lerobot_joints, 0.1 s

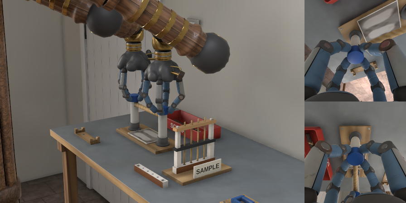R joints 35 57 -93 102 57 -94 -56, 610 -60 149, 0 0 -100, -54 84 0, 36, tips 0 -27 179, 27 0 178, 0 29 179, -28 0 179. L joints -61 68 101 99 -66 -83 56, 652 136 149, 0 0 -100, 12 -99 0, 36, tips 0 27 179, 27 0 179, 0 -29 179, -29 0 178. Torso joints 515. Base. Camera -627 -1276 676, 67 69 -28, 72 -70 0
{"right_j1.pos": 35.5, "right_j2.pos": 56.9, "right_j3.pos": -93.1, "right_j4.pos": 102.4, "right_j5.pos": 56.7, "right_j6.pos": -94.2, "right_j7.pos": -56.4, "right_grip.pos": 19, "right_thumb_x.pos": 0.0, "right_thumb_y.pos": -26.9, "right_thumb_z.pos": 178.6, "right_index_x.pos": 27.5, "right_index_y.pos": 0.0, "right_index_z.pos": 178.2, "right_middle_x.pos": 0.3, "right_middle_y.pos": 29.0, "right_middle_z.pos": 179.0, "right_ring_x.pos": -28.5, "right_ring_y.pos": 0.2, "right_ring_z.pos": 178.5, "left_j1.pos": -61.3, "left_j2.pos": 68.1, "left_j3.pos": 100.9, "left_j4.pos": 98.9, "left_j5.pos": -66.2, "left_j6.pos": -83.4, "left_j7.pos": 56.0, "left_grip.pos": 19, "left_thumb_x.pos": 0.0, "left_thumb_y.pos": 27.4, "left_thumb_z.pos": 178.7, "left_index_x.pos": 26.7, "left_index_y.pos": -0.2, "left_index_z.pos": 179.3, "left_middle_x.pos": -0.4, "left_middle_y.pos": -28.6, "left_middle_z.pos": 179.3, "left_ring_x.pos": -29.3, "left_ring_y.pos": -0.1, "left_ring_z.pos": 178.3, "t1.pos": 515.3, "forward.pos": 0.0, "left.pos": 0.0, "turn_left.pos": 0.0}

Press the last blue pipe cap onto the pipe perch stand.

{"right_j1.pos": 35.4, "right_j2.pos": 57.7, "right_j3.pos": -91.9, "right_j4.pos": 103.6, "right_j5.pos": 57.9, "right_j6.pos": -95.7, "right_j7.pos": -55.8, "right_grip.pos": 20, "right_thumb_x.pos": 0.0, "right_thumb_y.pos": -27.2, "right_thumb_z.pos": 177.8, "right_index_x.pos": 27.9, "right_index_y.pos": 0.0, "right_index_z.pos": 177.4, "right_middle_x.pos": 0.3, "right_middle_y.pos": 31.0, "right_middle_z.pos": 178.0, "right_ring_x.pos": -28.8, "right_ring_y.pos": 0.3, "right_ring_z.pos": 177.7, "left_j1.pos": -61.5, "left_j2.pos": 68.9, "left_j3.pos": 99.8, "left_j4.pos": 100.2, "left_j5.pos": -67.1, "left_j6.pos": -84.7, "left_j7.pos": 55.5, "left_grip.pos": 20, "left_thumb_x.pos": 0.0, "left_thumb_y.pos": 27.7, "left_thumb_z.pos": 177.6, "left_index_x.pos": 26.8, "left_index_y.pos": -0.2, "left_index_z.pos": 178.3, "left_middle_x.pos": -0.4, "left_middle_y.pos": -30.6, "left_middle_z.pos": 178.3, "left_ring_x.pos": -29.9, "left_ring_y.pos": -0.1, "left_ring_z.pos": 177.3, "t1.pos": 515.3, "forward.pos": 0.1, "left.pos": 0.0, "turn_left.pos": 0.0}
